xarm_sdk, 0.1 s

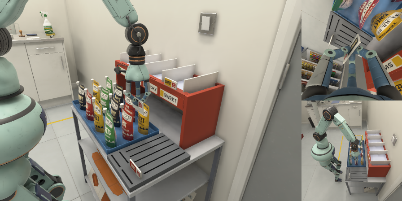R 410 -198 238, -2 -7 -100, 100 -1 -2, 1, tips 0 -11 146, 5 5 146, -6 5 144. Base. Camera 57 -773 571, 52 73 -44, 82 -58 2
arm.set_servo_cartesian([410.0, -198.2, 238.0, -179.1, 3.8, 89.7])
arm.set_gripper_position(3)
arm.move_thumb(0.0, -10.6, 146.4)
arm.move_index(4.8, 4.7, 145.5)
arm.move_middle(-5.9, 4.8, 144.4)
base.move(0.0, 0.0, 0.0)

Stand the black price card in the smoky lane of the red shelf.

arm.set_servo_cartesian([439.7, -184.2, 278.9, -179.1, 4.4, 89.7])
arm.set_gripper_position(74)
arm.move_thumb(0.0, 8.6, 135.2)
arm.move_index(-15.3, -9.5, 128.7)
arm.move_middle(13.7, -7.3, 129.4)
base.move(0.1, 0.1, 0.0)
